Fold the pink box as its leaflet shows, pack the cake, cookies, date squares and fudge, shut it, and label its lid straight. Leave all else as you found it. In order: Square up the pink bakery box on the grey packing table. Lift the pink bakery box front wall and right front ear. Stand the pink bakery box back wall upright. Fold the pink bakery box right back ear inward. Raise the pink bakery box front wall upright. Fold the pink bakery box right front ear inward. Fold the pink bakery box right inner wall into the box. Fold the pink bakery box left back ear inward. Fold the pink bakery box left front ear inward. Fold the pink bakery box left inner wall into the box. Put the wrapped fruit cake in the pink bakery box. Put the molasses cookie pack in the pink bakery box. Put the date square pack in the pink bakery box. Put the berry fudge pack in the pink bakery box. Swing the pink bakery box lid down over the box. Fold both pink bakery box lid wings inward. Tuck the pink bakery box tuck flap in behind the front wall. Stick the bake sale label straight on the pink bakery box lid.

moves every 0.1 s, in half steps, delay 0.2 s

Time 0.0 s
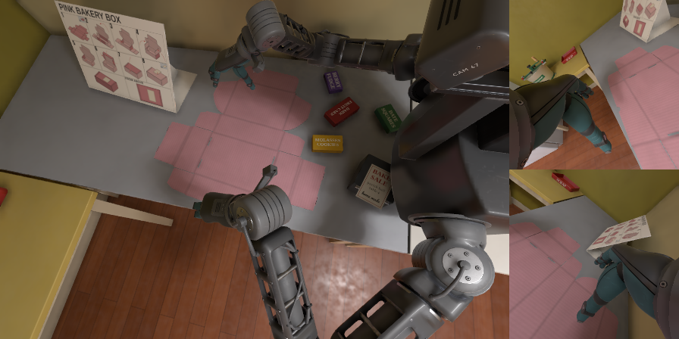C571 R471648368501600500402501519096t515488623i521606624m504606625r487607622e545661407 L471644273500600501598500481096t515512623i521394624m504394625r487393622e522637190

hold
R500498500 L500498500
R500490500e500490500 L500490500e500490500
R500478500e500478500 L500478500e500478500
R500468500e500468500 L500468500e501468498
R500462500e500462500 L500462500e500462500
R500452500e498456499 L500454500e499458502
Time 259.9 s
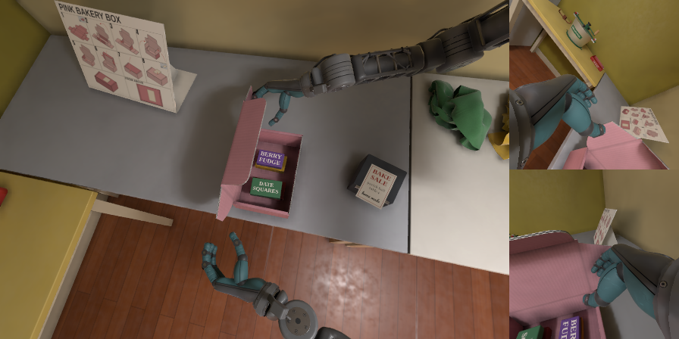C571 R494650343448568448424491564049t515515624i521579625m504579625r487579621e624635376 L469638252467514593591478536049t515485625i521422625m504422625r487421622e586604178

R508480547457508509500e528508487
R509480550463510511500e526508487
R509482553467510512500e524508489
R510484551471510510500e522506492
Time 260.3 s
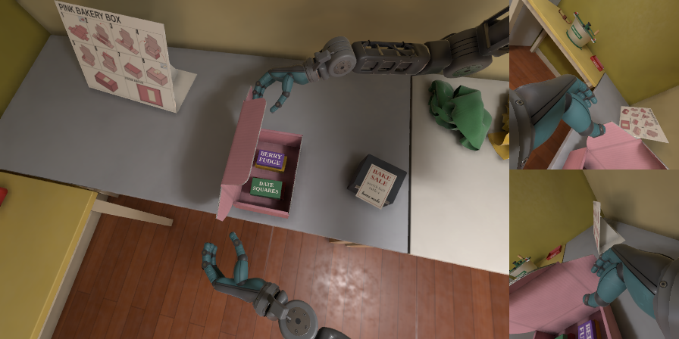C571 R496644352441540429427511567049t515515624i521579625m504579626r487579621e632638373 L469638252467514593591478536049t515485625i521422625m504422625r487421622e586604178

R510486546475510509500e519504492
R510490539481510508500e516504492
R508492532488508506500e512502494
R505496522492506504500e508502496
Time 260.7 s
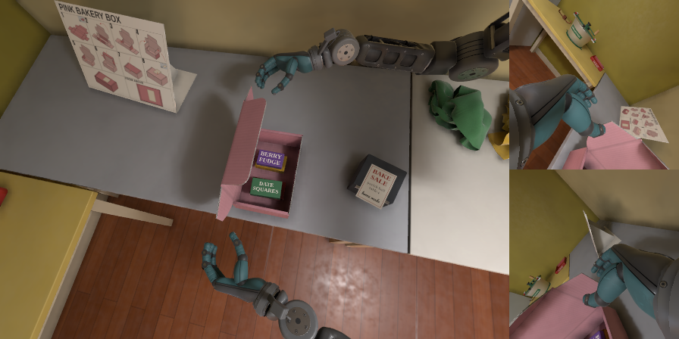C571 R497640363434520428431520569049t515515624i521579625m504579626r487579621e636639371 L469638252467514593591478536049t515485625i521422625m504422625r487421622e586604178

Re504500498
hold
R500498500
hold
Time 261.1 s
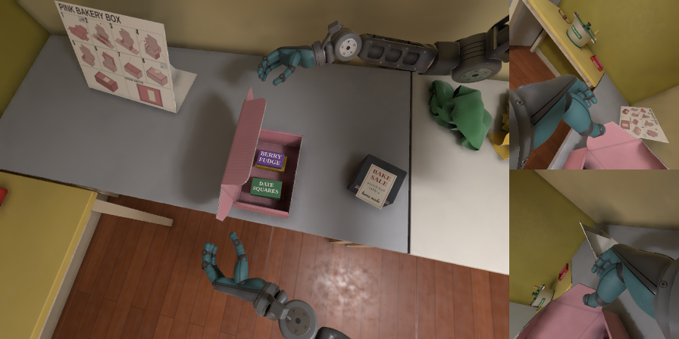C571 R498639367431514430433522571049t515515624i521579625m504579626r487579621e637639371 L469638252467514593591478536049t515485625i521422625m504422625r487421622e586604178

R500500500
R494502495 L499500507
R481502482e483498505 L500504523
R471504472e477496510 L497504536
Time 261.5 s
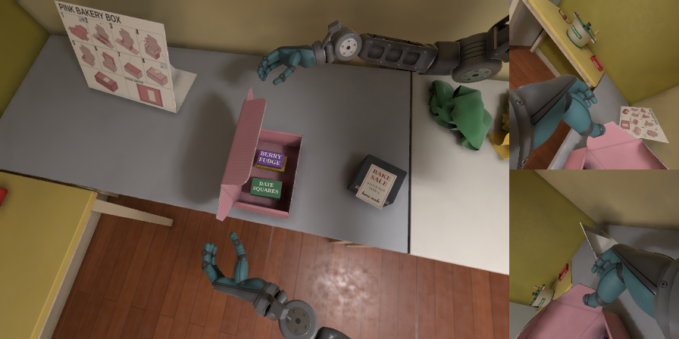C571 R498639367431515430433522571049t515515624i521579625m504579626r487579621e637639371 L469638252467514593591478536049t515485625i521422625m504422625r487421622e586604178

R468504470500498500500e473494509 L496506540
R469504468e471494505 L496506538500498500500
R471506469e472494503 L497506539
R471506469e472492503 L497506539
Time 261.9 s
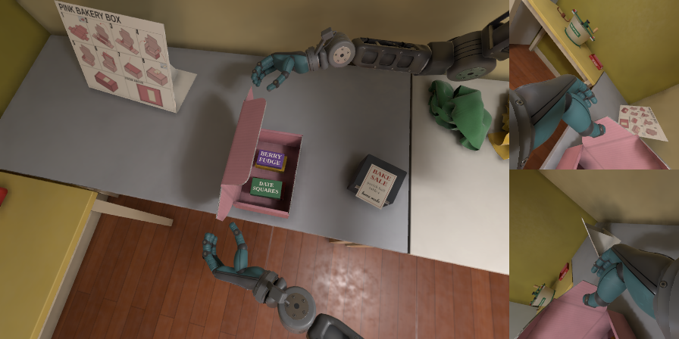C571 R492640361431514429432522570049t515515624i521579625m504579626r487579621e631638373 L468639260467514593591478536049t515485625i521422625m504422625r487421622e581604180

R468504470e469492501 L497506539
R476504476e474494500 L498504532e486506517
R488502486e488498499 L498502516
Re497498500
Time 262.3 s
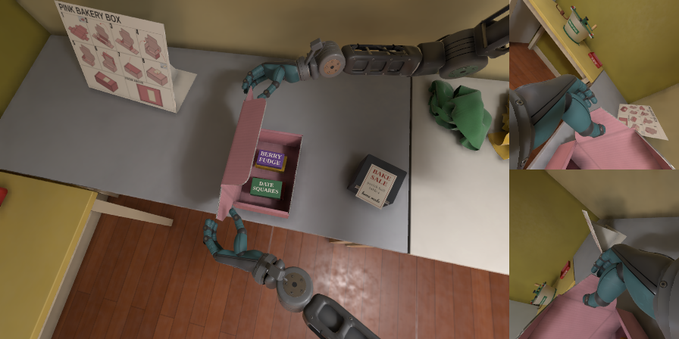C571 R485641355431514429432522570049t515515624i521579625m504579626r487579621e625637373 L468640268466514593591478536049t515485625i521422625m504422625r487421622e577604184

R500500500
hold
Rt500505500i500496500m500494499r500495500 Lt500494499i500505500m500505500r500505500
hold
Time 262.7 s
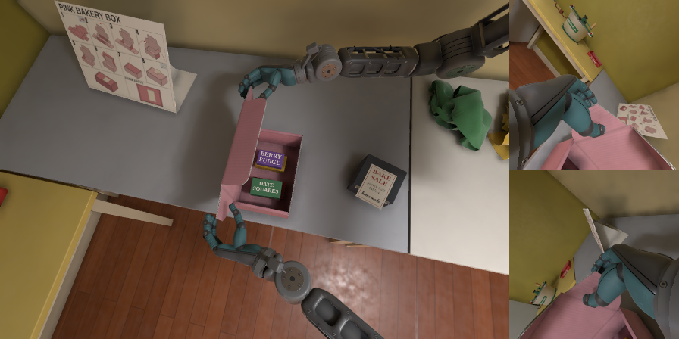C571 R485641354431514429432522570049t515515624i521579625m504579626r487579621e625636373 L468641269466514593591478536049t515485625i521422625m504422625r487421622e577604184

Rt500505500i500495501m500494500r500495500 Lt500495500i500505500r500505500
Rt500504500i500496500m500495500r500495500 Lt500496500i500505500m500505500r500506500
Rt500504500i500496500m500495500r500495500 Li500505500r500506500
Rt500504500i500494500m500495500r500495500 Lt500496500i500505500m500504500r500506500
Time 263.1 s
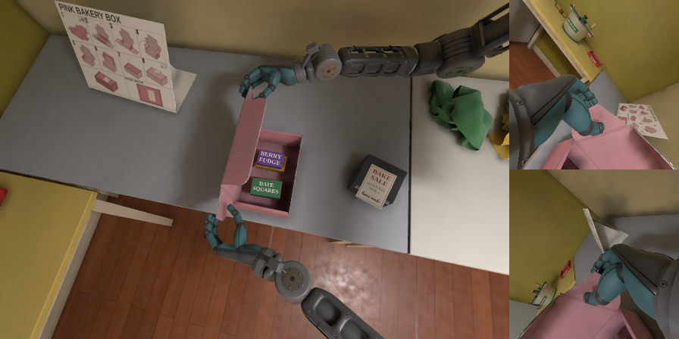C571 R485641354431514429432522570040t515519624i521575625m504573625r487574622e625636373 L468641269466514593591478536039t515480624i521426625m504426625r487425622e577604184

Rt500504500m500495500r500495500 Lt500496500i500505500m500505500r500506500
Rt500504500i500496500m500495500r500495500 Lt500496500i500505500r500506500
Rt500504500i500495500m500495500r500495500 Lt500496500i500505500m500504500r500506500
Rt500505500i500495500m500495500r500495500 Lt500496500i500505500m500505500r500506500
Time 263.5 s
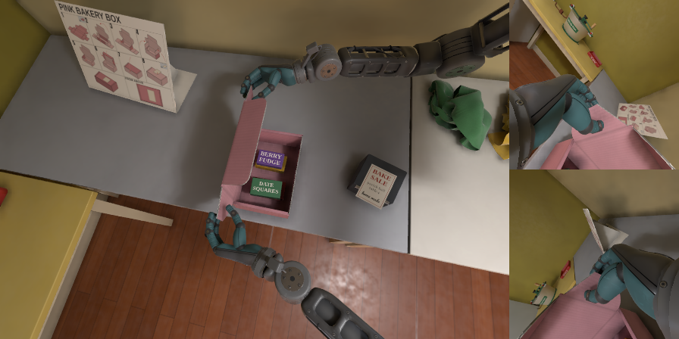C571 R485641354431514429432522570028t515524624i521568626m504567625r487568622e625636373 L468641269466514593591478536028t515475624i521433625m504432625r487433622e577604184

Rt500505500i500495500m500495500r500495500 Lt500496500i500505500r500501499
Rt500505500i500494500m500495500r500495500 Lt500496500i500505500m500505500
Rt500505500i500495500m500495500r500495500 Lt500496500i500505500m500505500
Rt499500500i500495500m500495500r500499500 Lt500495500i500505500m500505500
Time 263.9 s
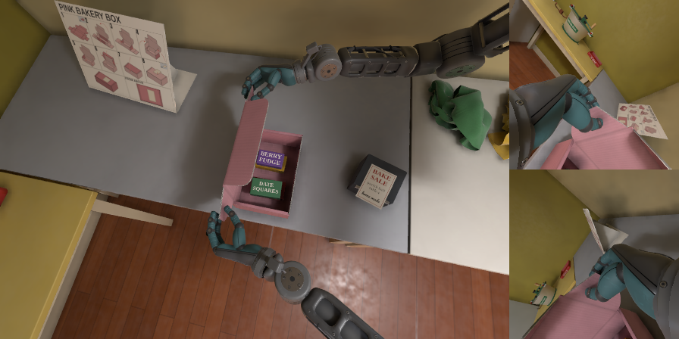C571 R485641354431514429432522570019t515529625i521563626m504561625r487562622e625636373 L468641269466514593591478536019t515471624i521438625m504437625r487438622e577604184

Ri500494500m500495500 Lt499495500i500506500m500505500
Ri500494500m500495500r500501499 Lt499495500i500506500m500505500
Ri500494500m500495500 Lt499500500i500505500m500505500
Rt500506499i500498499m500499499r500499500 Lt500497499i500502499m500501499
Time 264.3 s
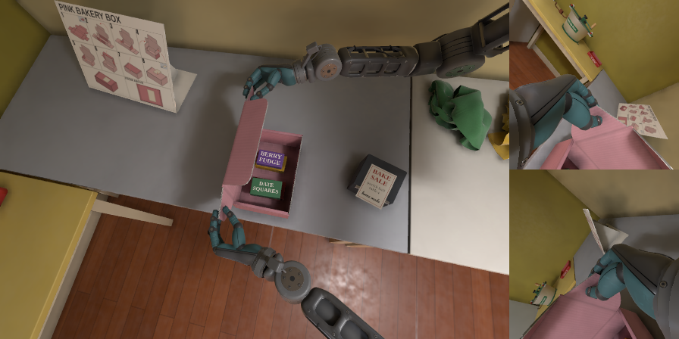C571 R485641354431514429432522570011t515529625i521556626m504555625r487561622e625636373 L468641269466514593591478536007t515467625i521445626m504443625r487436621e577604184

Rt501513497i499495497m500498498r500499500 Lt501490497i499505498m501501499
Rt502519494i499493496m500497497r500498500 Lt502482494i499507496m501502498r500501500
Rt502518494i499493497m500494497r501497499 Lt502481494i499507497m501505498
Rt502515495m500493497r501496499 Li499508496m500506497r500502500
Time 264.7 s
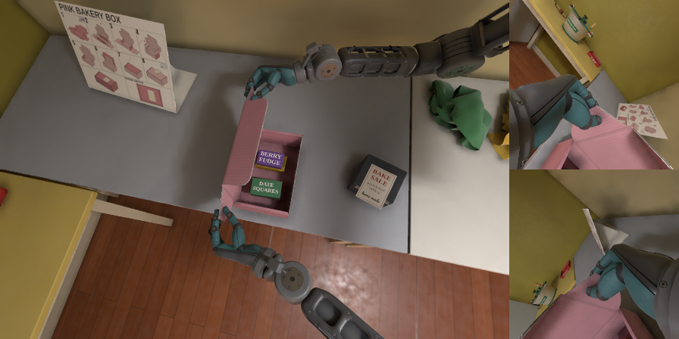C571 R485641354431514429432522570004t515533624i521550624m504553625r487561622e625636373 L468641269466514593591478536004t515465624i521449625m504444625r487436621e577604185

Lt502485495i499508497
Rr500497499 Lm500506497r501502499
Rt502515495i500495498 Lr501502499
Rm501493497
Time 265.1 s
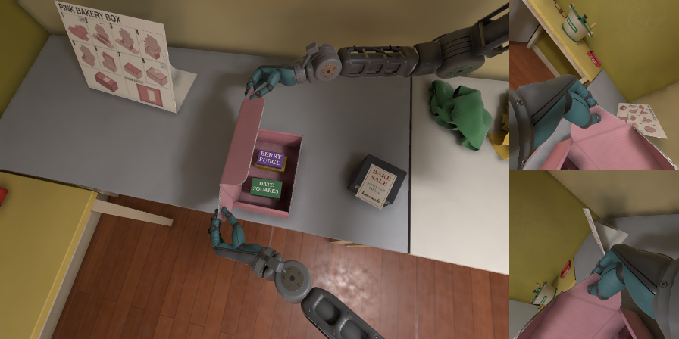C571 R485641354431514429432522570001t515535624i520549624m503552625r488559621e625636373 L468640270466514593591478536001t515463624i520449625m504445625r487437621e577604185

Re498492532
Re498486554
Re495482555
R502502501e494480549
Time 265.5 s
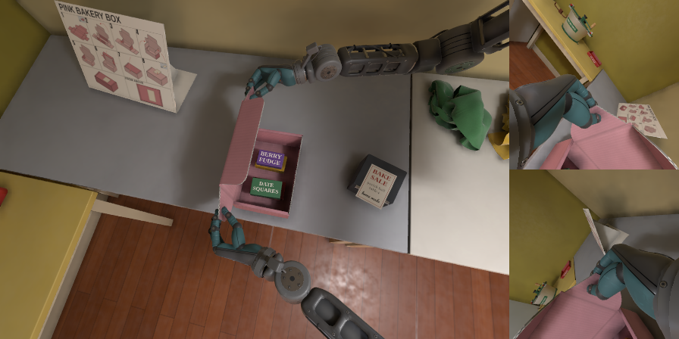C571 R485641354431514429432521570001t515534624i521549624m504552625r488559621e624636376 L468640270466514593591478536001t515463624i520449625m504445625r488438621e577604185

R502502501498498499500e494480546
R502502501e494478543
Re492478542
Re492476539
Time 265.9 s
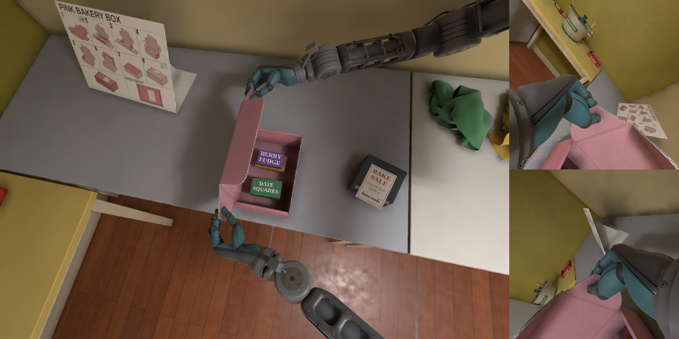C571 R485641354431514429432522570001t515535624i521549624m504552625r488559621e623632386 L468640270466514593591478536001t515463624i520449625m504445625r488438621e577604184

R503502500e490476538
Re489474537
R507502498501504498500e497484523 L507500501499494502500
R500500503500500500500 L500500503500500500500
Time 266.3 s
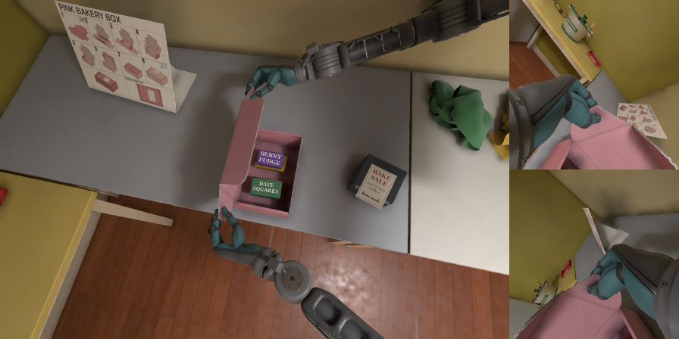C571 R485641353431514429432522570001t515535624i521549624m504552625r488559621e620626396 L468641269466514593591478536001t515463624i520449625m504445625r488438621e577604184

hold
hold
hold
hold
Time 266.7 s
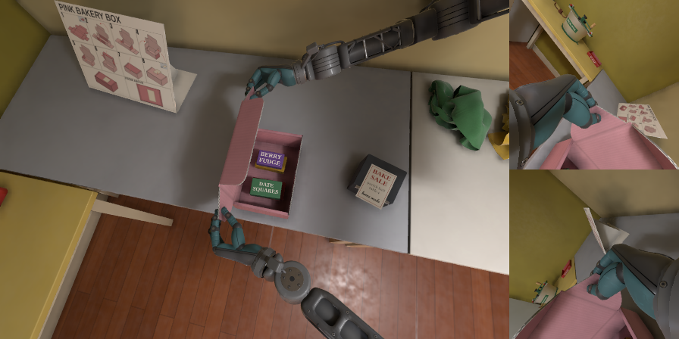C571 R485641353432514428432522570001t515535624i521549624m504552625r488559621e620626396 L468640270467514593591478536000t515463624i520449625m504445625r488438621e577604184

R519500492504516498500 L518500504496484502500
R535502484507530498500 L538500504493470502500
R542502472507536498500e552558398 L550504504492464501500
R540502468508538496500e544548389 L550504514492462501500
R540504463508538496500e536536390 L552506521489464501500
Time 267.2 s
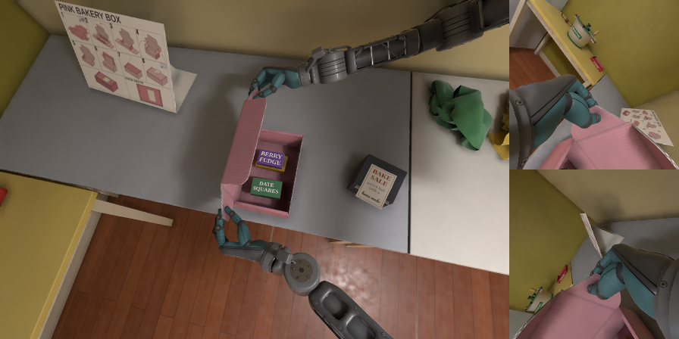C571 R489641352422517439442520579000t515535624i521549624m504553626r488560622e628635382 L472641270454517587585481549000t515462624i520449625m504444625r488437621e577601181

R534506460507536498500t501513496i500494498m501491496r500496499e520520416 L550508524490468500500
R520504475506522499500e506508457 L529506518496480499500
Lt502487495m500507497r499501500
L501502506500498500500
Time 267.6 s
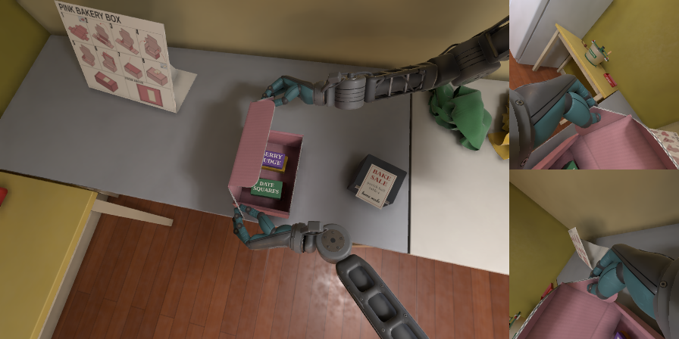C571 R496642346410522463465515593000t515536623i521549624m504552626r488557621e634640366 L481642272433522571570485570000t515461624i520449625m504444625r488438621e578604184

hold
hold
R510506475503514500500 L518506519496486499500
R519510454507530498500 L536512536492472501500
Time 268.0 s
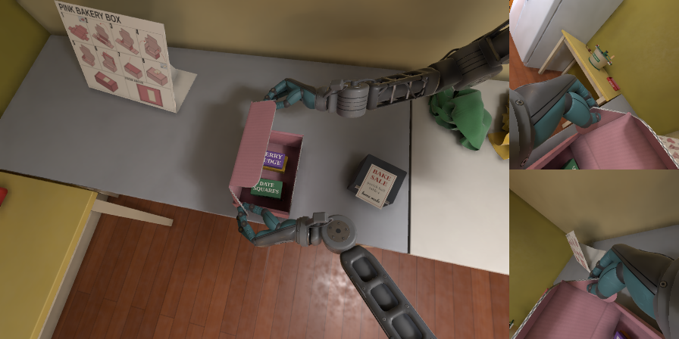C571 R496643346409522464467514593000t515536624i521548624m505552626r487557621e634640366 L482642272432522570568486571000t515461624i520449625m504445625r487439621e578605184

R522514443508536496500e488500419 L542518543490466500500
R517516447508532496500e472494452 L536520544490468500500
R517520462505520497500e477496490 L529522531494480498500
R523528475e494500518 L524528509t499487495i500508497m500503498r501501500
